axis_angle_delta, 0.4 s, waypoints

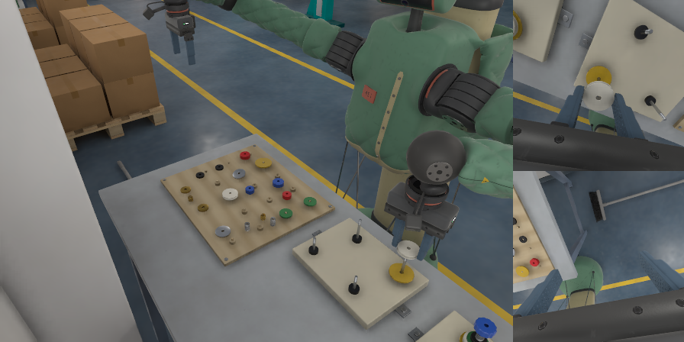R 645 -367 1091, 0 0 -100, 0 -100 0, 110. L 541 466 930, 0 0 -100, 25 -97 0, 41. Camera 1048 765 1497, -40 -70 -59, -86 52 -3

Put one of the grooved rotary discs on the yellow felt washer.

right position: 0.0 0.0 0.0; rotation: 0.97 0.22 0.08 0.1
left position: 0.0 0.0 -2.7; rotation: -0.02 0.00 -1.00 13.3; gripper: 3.7
